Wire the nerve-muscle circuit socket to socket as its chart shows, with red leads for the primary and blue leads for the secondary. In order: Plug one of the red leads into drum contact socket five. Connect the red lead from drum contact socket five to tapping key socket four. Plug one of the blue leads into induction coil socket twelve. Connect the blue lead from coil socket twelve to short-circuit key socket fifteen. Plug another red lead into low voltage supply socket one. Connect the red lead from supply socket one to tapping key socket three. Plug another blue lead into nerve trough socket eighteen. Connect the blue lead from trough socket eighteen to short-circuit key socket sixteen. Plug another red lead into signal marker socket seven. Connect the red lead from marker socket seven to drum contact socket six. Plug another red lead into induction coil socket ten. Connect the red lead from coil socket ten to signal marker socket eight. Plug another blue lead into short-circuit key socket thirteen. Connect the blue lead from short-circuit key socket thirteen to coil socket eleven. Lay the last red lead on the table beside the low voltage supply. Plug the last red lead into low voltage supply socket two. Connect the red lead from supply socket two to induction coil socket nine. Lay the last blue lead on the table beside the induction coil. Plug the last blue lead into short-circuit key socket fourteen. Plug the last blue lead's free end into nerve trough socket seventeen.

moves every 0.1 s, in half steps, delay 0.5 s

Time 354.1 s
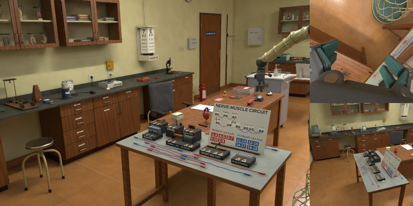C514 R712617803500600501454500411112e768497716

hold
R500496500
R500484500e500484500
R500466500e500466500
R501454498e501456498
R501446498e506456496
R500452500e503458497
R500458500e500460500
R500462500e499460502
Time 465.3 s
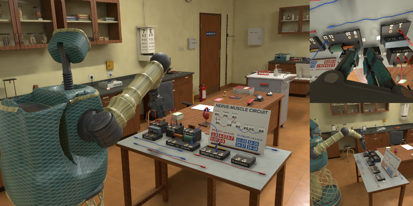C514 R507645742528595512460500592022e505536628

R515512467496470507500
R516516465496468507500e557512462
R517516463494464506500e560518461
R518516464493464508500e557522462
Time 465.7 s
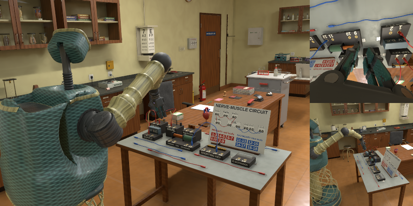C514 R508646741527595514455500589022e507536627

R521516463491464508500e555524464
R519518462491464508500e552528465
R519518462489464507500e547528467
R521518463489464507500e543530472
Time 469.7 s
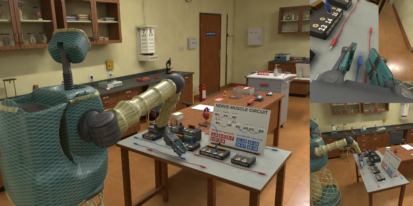C514 R538690674562559448436500424036e525566628

R500520494
R501516498
R500512500
R500508500e505508497
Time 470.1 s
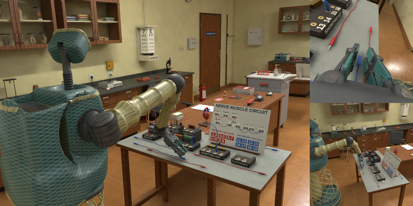C514 R538691673562559448436500424019e525566628

hold
R500506500502500501482
hold
hold
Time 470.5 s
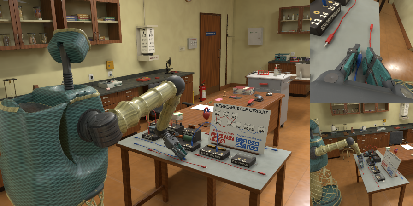C514 R539695672562559448435500424018e525569628

R501506504
R501504504
R501500503
R501490503
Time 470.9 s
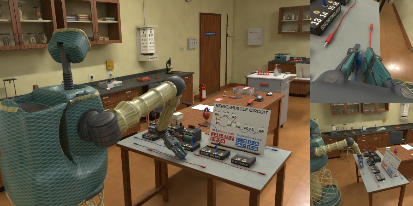C514 R538696672562559448435500424014e525569628

R505474497502500501500
R510462489503504503500
R522456474508510507500e537462453
R536456462511514512500e555458430
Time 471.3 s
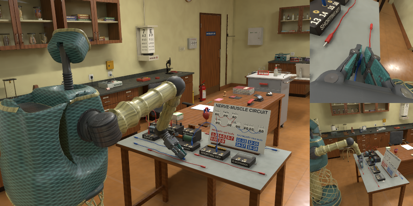C514 R538696672562559448435500424011e525569628

R547460448514518515500e566458412
R553462442518522517500e571460397
R557462437521524520500e573462383
R558462433521524520500e570466374
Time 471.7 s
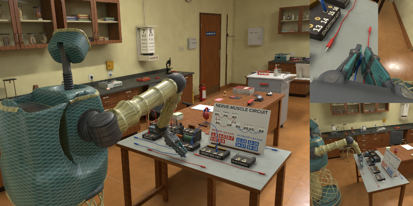C514 R540690670560561448434501425011e526565626

R559462431522524516500e563472369
R556464434523524514500e555478369
R555464436523524514500e547482368
R555464438523524514500e541488366
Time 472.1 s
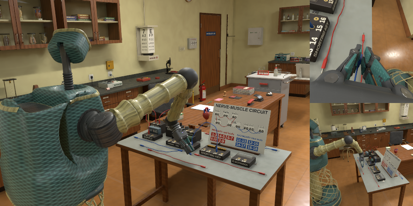C514 R550681659545573449424501435011e540555607

R553464438523524512500e535494364
R555464438524524510500e527498363
R555464438526524511500e521504363
R554466440525524508500e514510365
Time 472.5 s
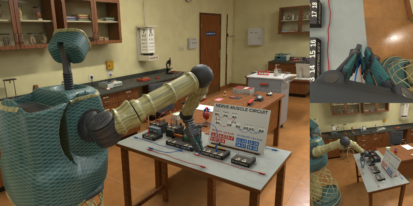C514 R563673644526586457413501450011e553549579

R555466443525522506500e508516370
R557468445525522506500e504524375
R560470448526524505500e500528382
R562472453527524503500e495532391
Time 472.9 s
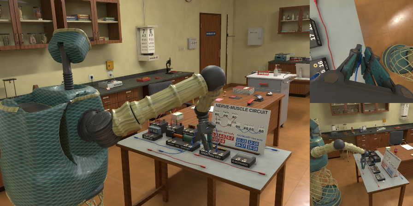C514 R575666631511595470406501467011e561547549

R565476463527522503500e493536407
R568482472527522501500
R572492488528524499500
R573500503526524498500
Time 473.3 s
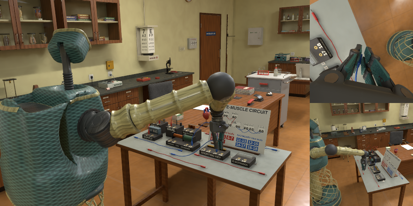C514 R587658618502599489401500484011e563551520

R569512519527524496500
R563520532527524494500e508530496
R557530545528524493500
R551536555530524493500
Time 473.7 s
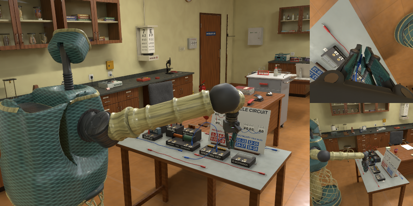C514 R602654611500600510400500502011e562559499

R544542563528524491500
R536542567527524488500
R530542567525522489500e513518542
R526542561522518491500e514518547
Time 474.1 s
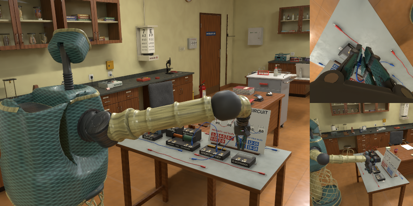C514 R617657615506596528402500520011e562565496

R520540553518514491500
R514532545513508494500
R507522530506504496500
R501512515
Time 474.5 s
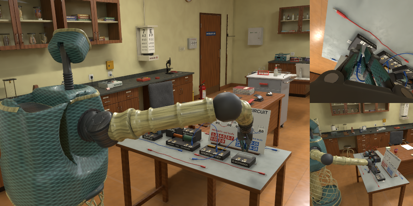C514 R627666629518588545407500538010e565568503

R497506508
hold
hold
hold
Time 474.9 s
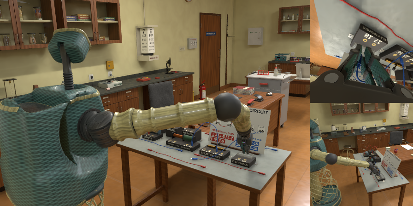C514 R632675639526581552411500546010e568571513

hold
R499498497
R498498499
hold
R497498501
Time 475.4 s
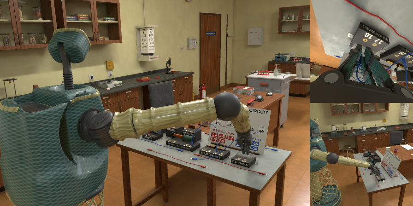C514 R632676640527581552411500546010e568571516

hold
hold
R496510501
R494522500
R492534499
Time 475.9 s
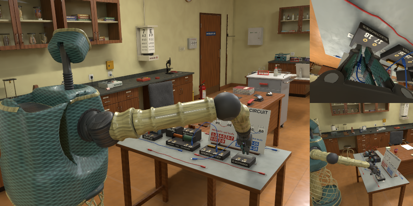C514 R632676640527581552411500546010e568571516

R491540501503500499500e503514509
R494536500e503514509
R497526501e503512509
R497514501498500499500e503508509
R497510501495500503500e502502513
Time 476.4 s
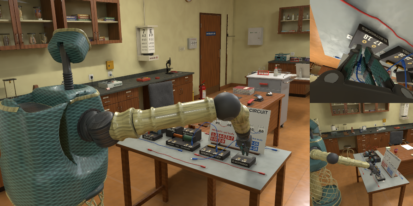C514 R631678640527581552411500546010e568571517

R498506499487500506500e502500520
R498506499480502510500
R498504499475502513500
R498502499472500514500
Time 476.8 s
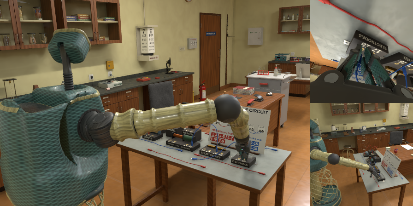C514 R631686640527580553411500546010e569574519

R497502497471500516500
R498502499474500514500
R498510499482500509500e501508534
R498518499488500504500e501512522
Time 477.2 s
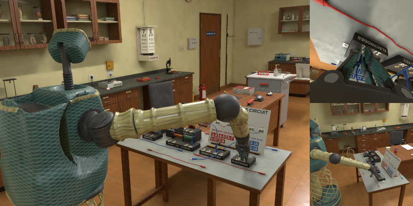C514 R631687640525585546411501546011e569574523

R496524499
R497526501
R498522499499498502500
hold
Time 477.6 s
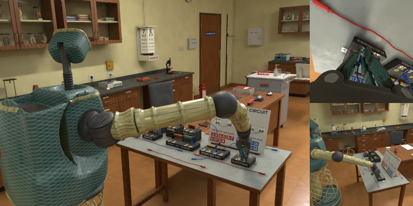C514 R631687640515595529411500547011e570573532

hold
hold
R497506501
R497496501
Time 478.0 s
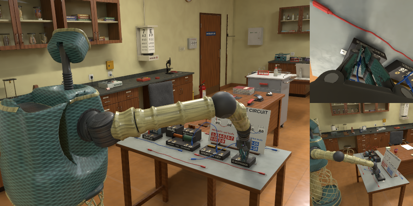C514 R631689640514596525412501547011e570574535

R497494501
R496494499
hold
hold
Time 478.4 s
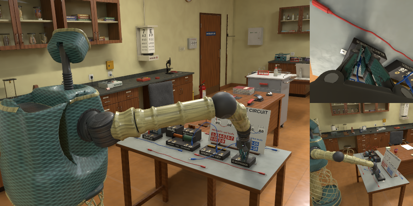C514 R631689640515595526411501546010e570575534

R498494499500500500511
hold
hold
R498498499
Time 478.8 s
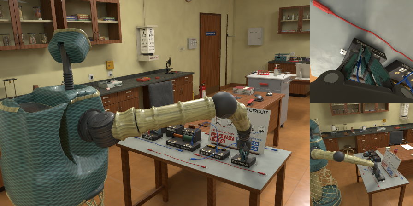C514 R631689640514596525411501546011e570574535

hold
R499492497
R496482494499500502500
R491468489497504503500
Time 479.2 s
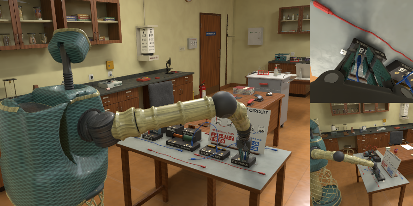C514 R630688640514596525411501546022e570574535

R486454485495506503500
R483436482490510505500e492464485
R483422482486516510500
R482418483482520515500
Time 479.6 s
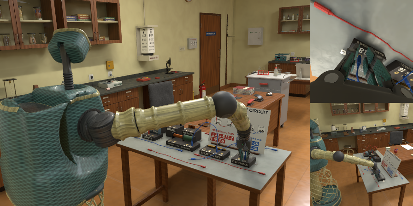C514 R630688639514596525411501546022e570573534

R481416487480522516500
R475420494478524516500e489460528
R468426502478524516500
R457438515479524518500
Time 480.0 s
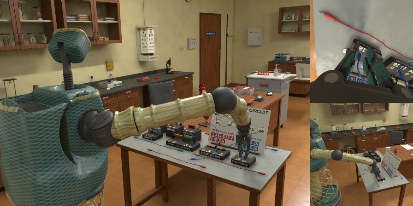C514 R628678636512597520414500550022e568567530

R447448526480524521500
R436470533480524521500
R430488538482524521500e494498561
R430508540483524524500e497512560
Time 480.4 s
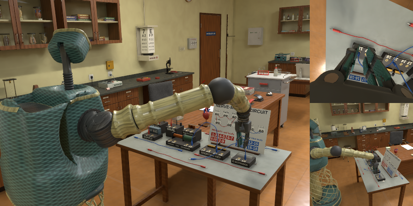C514 R624660633504600506423499564022e566558533

R430520540483526524500e499520559
R429528541485524525500e500528555
R429528541487524525500e500530551
R430528540489524526500e500532542
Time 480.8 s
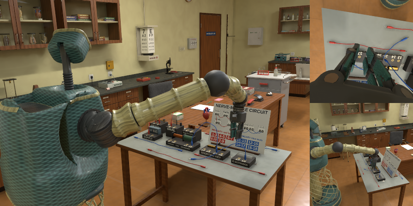C514 R613650637489599492436499577022e563551543

R432528538490524524500e502534539
R433530536492526525500e502534530
R433530536493526527500e504538525
R433528535493524527500e506542515
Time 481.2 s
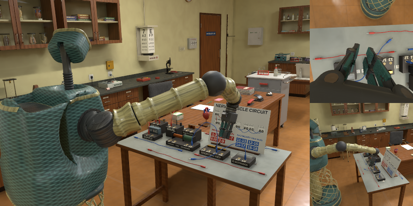C514 R598653646470594485452499588022e563555555

R436530533495524526504
R441536531497524527500
R446540528497524527510
R454548524498524525500
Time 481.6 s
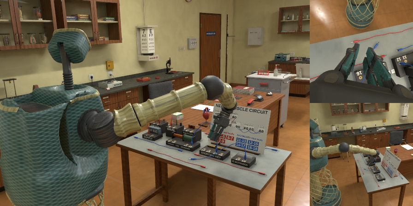C514 R583660654451586485470500595022e563562564

R459556522501522523504
R467560516502518518500
R475562511502514513500e507556498
R485556506e504548501
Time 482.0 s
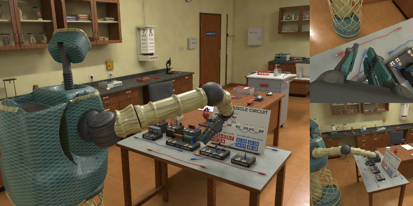C514 R569666662433574492487500599026e564571568

R491546501501504503500
R495530503
R496520501
R498508499
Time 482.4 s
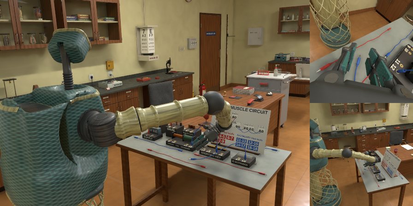C514 R560678666421562502503500600036e565582569

hold
hold
hold
R497506503500500500492
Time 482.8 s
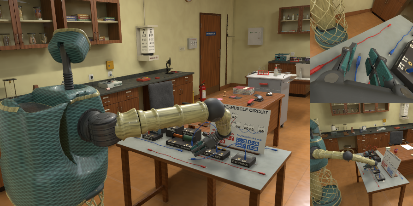C514 R558688667419559506507500600036e566590570

R494512504498500499482
R492518506
R491522503
R493522502
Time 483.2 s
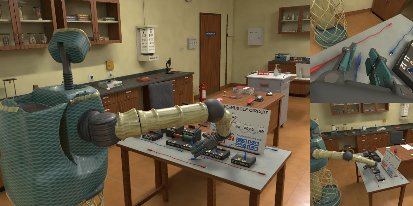C514 R558690667419559506507499600036e566590570

R497518501
R500512500
R500508500
hold
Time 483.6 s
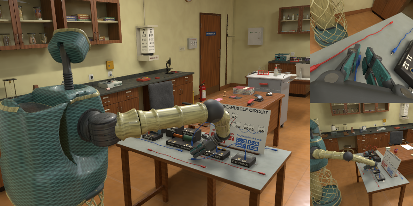C514 R557693668419559505507500600018e565591572

hold
R500504500500500500491
R498504499500500500491
R498504499500502500491
